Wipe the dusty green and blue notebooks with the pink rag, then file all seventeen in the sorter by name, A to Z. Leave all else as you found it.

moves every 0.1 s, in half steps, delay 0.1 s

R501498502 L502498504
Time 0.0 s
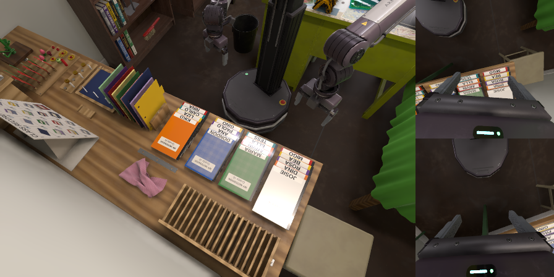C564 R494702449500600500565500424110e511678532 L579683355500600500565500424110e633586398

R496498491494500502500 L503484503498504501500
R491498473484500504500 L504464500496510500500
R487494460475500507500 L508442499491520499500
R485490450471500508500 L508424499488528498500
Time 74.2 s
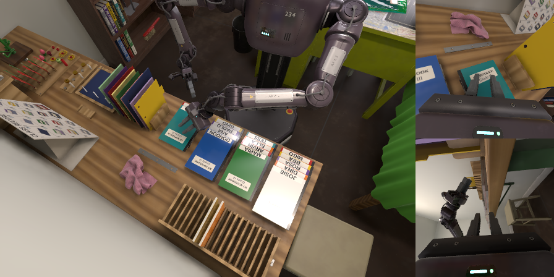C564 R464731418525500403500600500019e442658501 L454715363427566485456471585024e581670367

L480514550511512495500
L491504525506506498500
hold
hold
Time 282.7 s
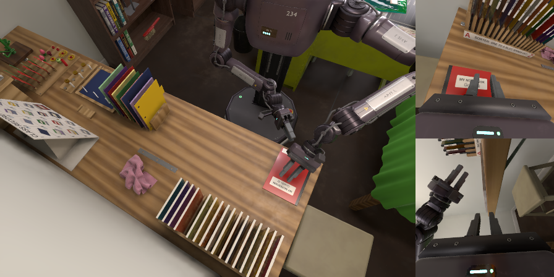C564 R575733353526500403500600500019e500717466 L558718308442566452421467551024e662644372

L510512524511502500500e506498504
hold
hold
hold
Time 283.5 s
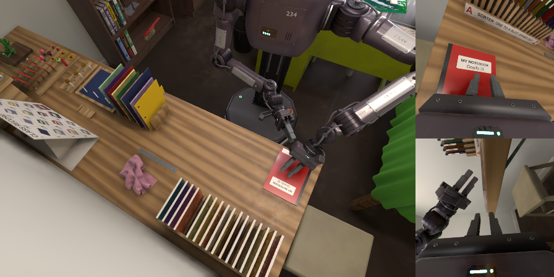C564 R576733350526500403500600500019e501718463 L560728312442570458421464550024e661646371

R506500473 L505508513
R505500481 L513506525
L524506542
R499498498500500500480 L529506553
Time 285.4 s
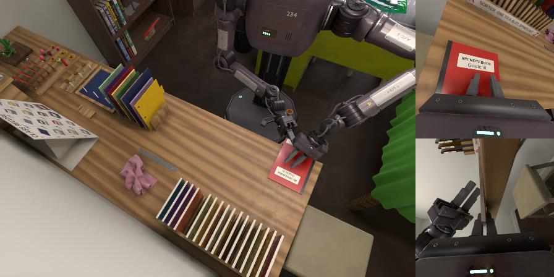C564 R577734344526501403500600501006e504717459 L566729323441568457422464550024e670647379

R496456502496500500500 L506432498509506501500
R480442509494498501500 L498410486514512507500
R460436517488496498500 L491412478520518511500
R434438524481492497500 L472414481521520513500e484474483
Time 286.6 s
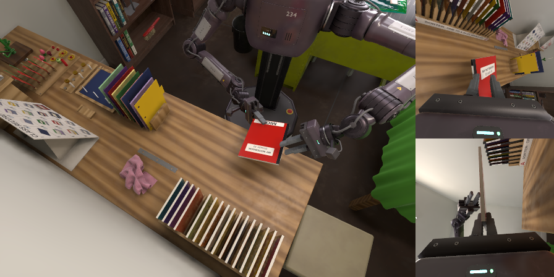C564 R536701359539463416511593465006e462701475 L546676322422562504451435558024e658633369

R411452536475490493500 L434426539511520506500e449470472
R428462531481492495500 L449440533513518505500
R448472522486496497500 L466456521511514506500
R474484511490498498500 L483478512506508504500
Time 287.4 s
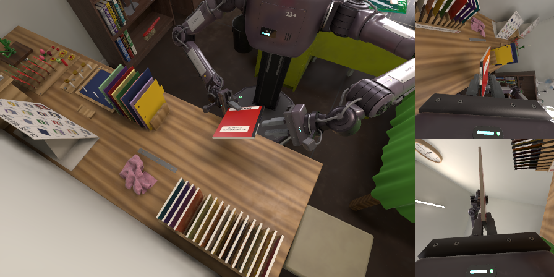C564 R517690366543447427518584449006e455694481 L532660330421556524465426557024e648628364

L499500503
hold
R501500502
R501502502 L502502504
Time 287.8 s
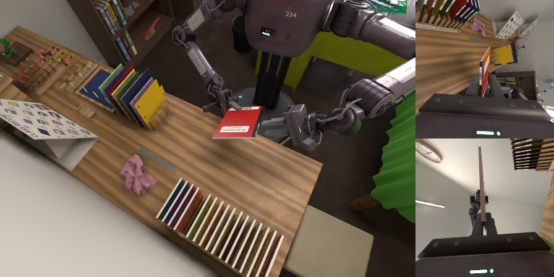C564 R517691366543447427518584449006e456694481 L532660330421556524465426557024e648628364

hold
L501500502
hold
hold
L496506502502502506500
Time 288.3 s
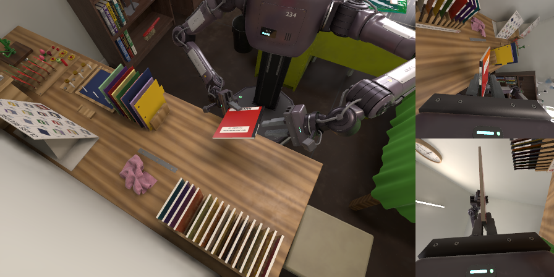C564 R517691366543447427518584449006e456695481 L532661330421556524465426557024e648628364

L491514499507506512500
L486522497512510519500
L480526498514510522500
L472526505510506518500
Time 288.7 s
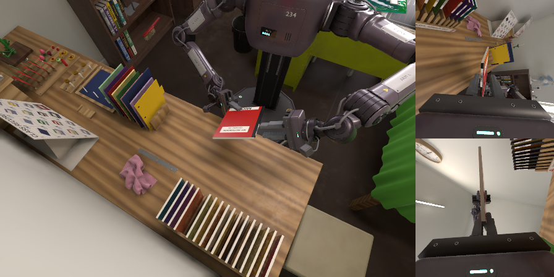C564 R517691366543447427518584449006e456695481 L530664330418548530474420554024e647632363

L465522515504502509476
L466514517502502504500
L475510513
L488506507
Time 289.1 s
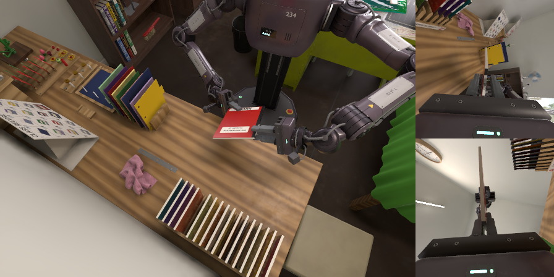C564 R517691366543447427518584449006e456695481 L522669331415539536482416551017e643638360

hold
hold
hold
hold
R501496502500500500513
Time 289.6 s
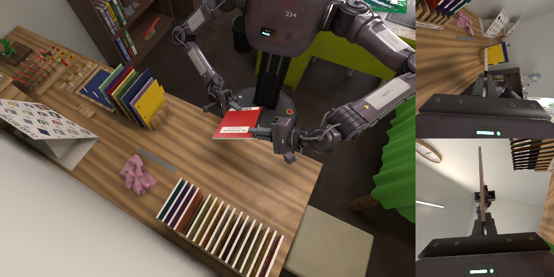C564 R517691366543447427518584450006e456694481 L522670332415539536482415550006e643638360

hold
hold
hold
hold
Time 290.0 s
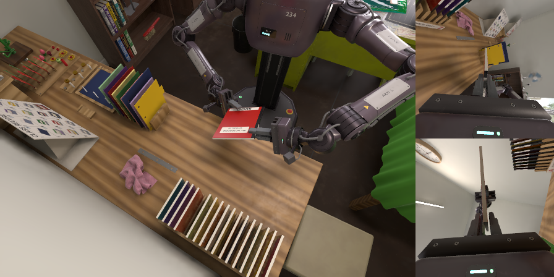C564 R517691366543447427518585450019e455694481 L522670332415539536482416551006e643638360

hold
R502502506 L502496499500498500500
R507510521 L504488490496496500500
R515520539 L507482480491494499500
R521538559 L498486481484486498500
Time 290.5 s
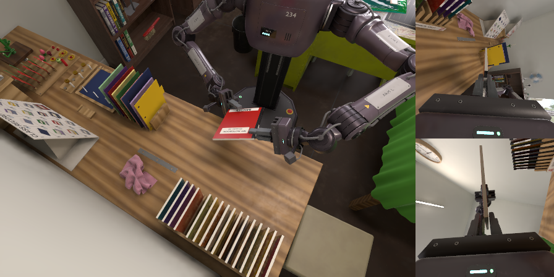C564 R517692368543447427518585450019e456694482 L522669331415540534481417552006e643638360

R525554568 L486494487476480495500
R521566559e517516514 L479496492473478494500
R516570543 L481498491474478496500
R513560529 L482500488474478496500
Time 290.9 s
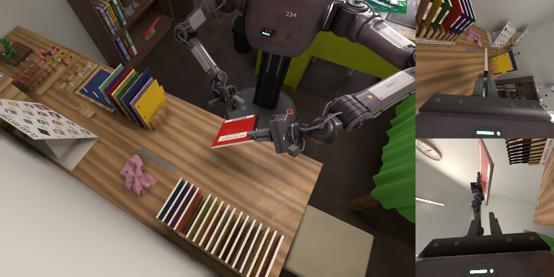C564 R522705382543447427518585450019e459697488 L519668327413548512469429563006e645635361

R509542520 L483498490472478497500e501484502
R505522511 L482496493472478497500
R502506506 L482494493472478497500
L482496493474478496500
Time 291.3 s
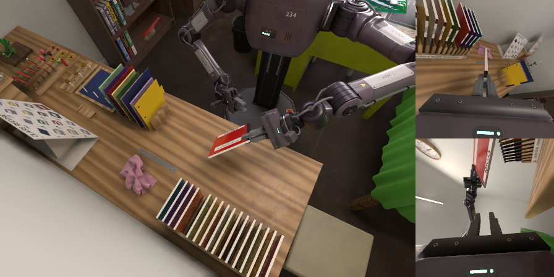C564 R524713385543447427518584450019e462699488 L515668324414550489457442569006e645632362

L483496492474478496500
L483496492473478494500
L483494492472478495500
L483492492472478497500
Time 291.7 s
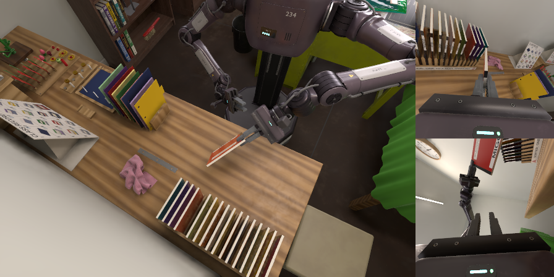C564 R524713385543447427518585450019e462699488 L511667321421548462441461571006e639629360

L485492491472478497500
L485492491472478497500
L485494491474478496500
L486494493474478496500
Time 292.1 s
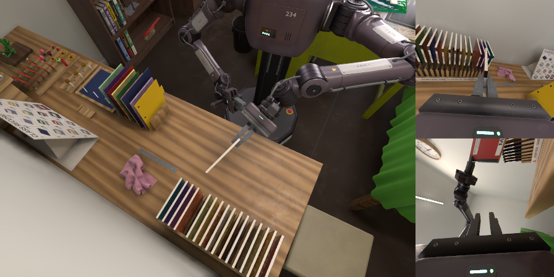C564 R524713385543447427518585450019e462699488 L508666319430541442430476567006e633628358

L486492493472478497500
L486492493472476495500
L487490495472478497500
L490492498479482496500e445500499
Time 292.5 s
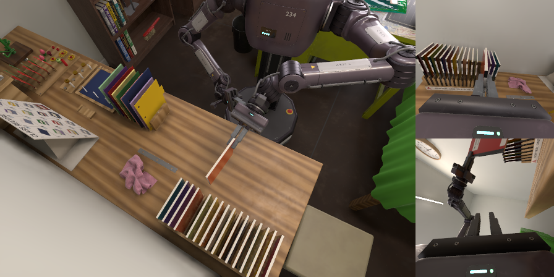C564 R524713385543447427518584450019e462699488 L504665317445528421417494556006e616626356

L496494500486488497500
L498494501491494499500
hold
hold
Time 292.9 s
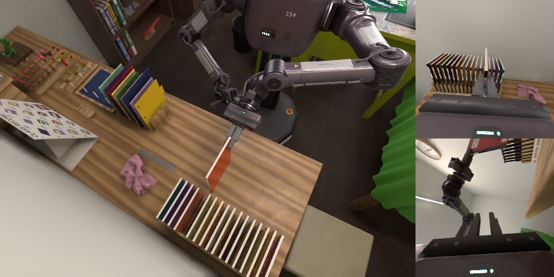C564 R524713385543447427518584450019e462699488 L502664316452521415413501550006e611627356

hold
hold
L504496500
L504494500
hold
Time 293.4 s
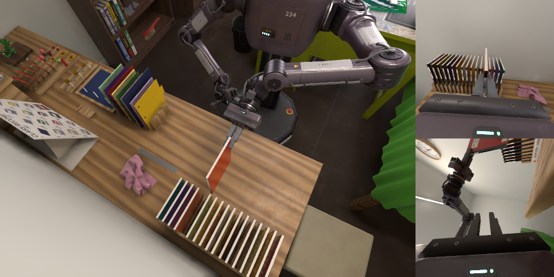C564 R524713385543447427518584450019e462699488 L502664316451521415413500550006e611626356

hold
hold
L490500482
L476500460
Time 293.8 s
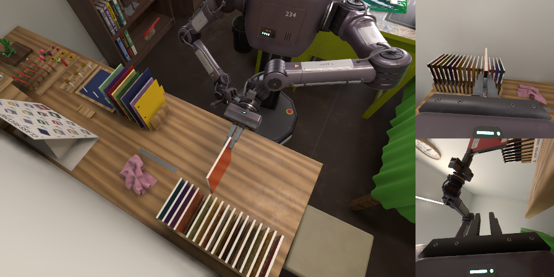C564 R524713385543447427518584450019e462699488 L502664314452521415413500550006e611626356

L460500437498500501500
L449502422
L445504417
L449510422499502503500
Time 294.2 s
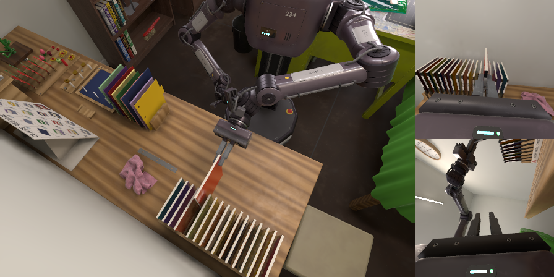C564 R524713385543447427518585450019e462699488 L491665298452521415413500549006e601626357

L458520433497502503500
L468530444
L473538453498500501500
L478544464
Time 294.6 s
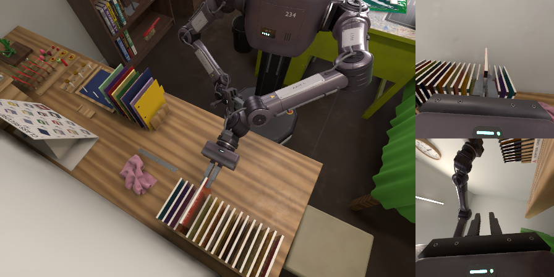C564 R524713385543447427518584450019e462699489 L482672284451519415413500550006e590632359

L489552479
L497556493
L502554499e479528507
L504548498500500500510
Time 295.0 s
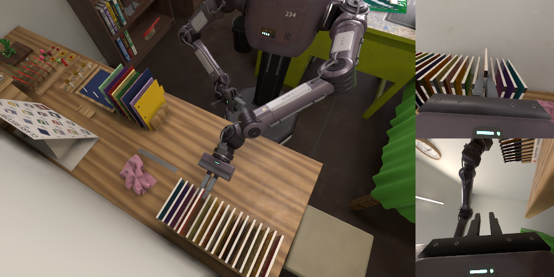C564 R524713385543447427518584450019e462699489 L480684281451519415413500550006e584638360

L502536499502500499504
L502524499
L503508501500500500500
hold
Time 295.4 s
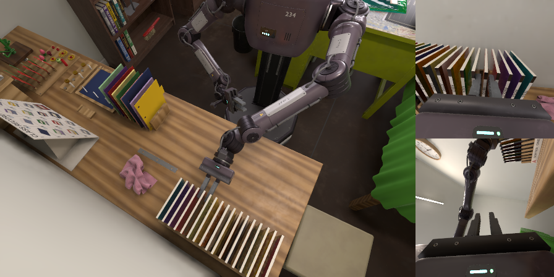C564 R524713385543447427518584450019e462699489 L480690281451520415413500550016e583641361

hold
hold
L503500501
hold
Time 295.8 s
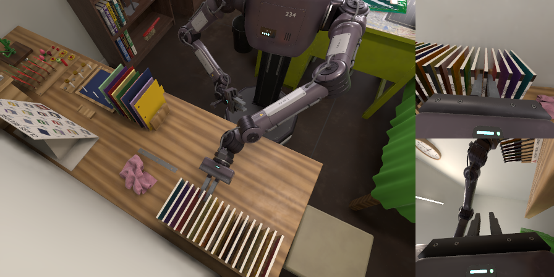C564 R524713385543447427518584450019e462699489 L480690281451521415413500550010e583641361

hold
hold
L512492517
L520486533500500500540
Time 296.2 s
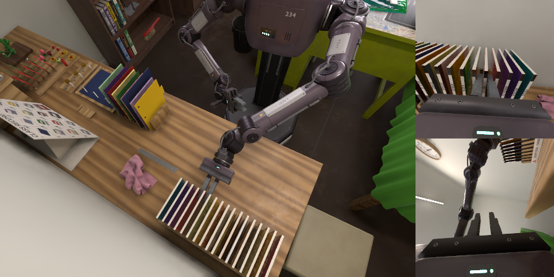C564 R523713385543447427518584450019e462699489 L481690282451521415413500550010e584640360

L533480551500500500540
L542478569500500500540
L547478580500500500540
L549478585500500500534
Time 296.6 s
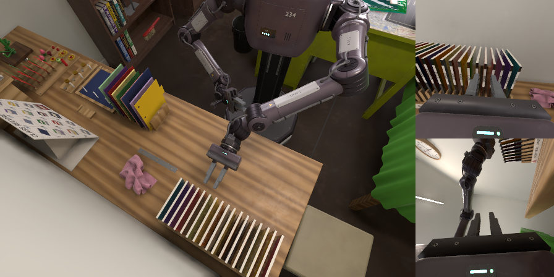C564 R524713385543447427518584450019e462699489 L489685296451521415413500550040e596634357

L553480588
L551480585
L541484570
L527488547
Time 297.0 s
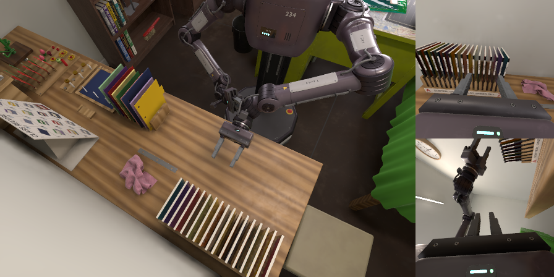C564 R524713385543447427518584450019e462699489 L499681314451521415414500550060e607632355

L515496524
hold
hold
hold
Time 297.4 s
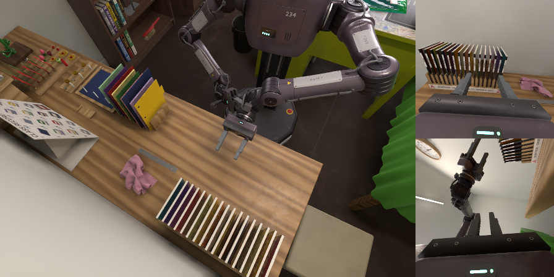C564 R524713385543447427518584450019e462699488 L501681317451521415413500550060e608633355

hold
hold
hold
hold
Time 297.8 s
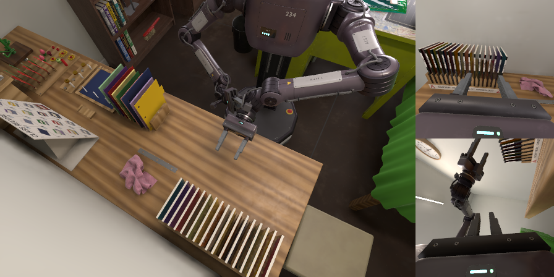C564 R524713385543447427518584450019e462699488 L501681317451521415413500550060e608633355

hold
hold
hold
hold
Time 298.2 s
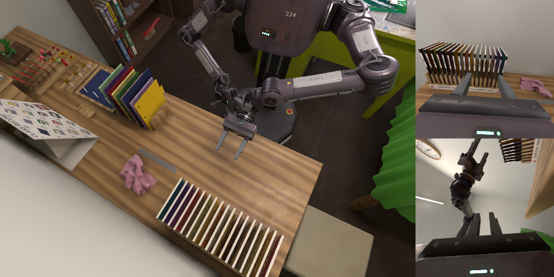C564 R524713385543447427518584450019e462699488 L501681317451521415413500550060e608633355

done
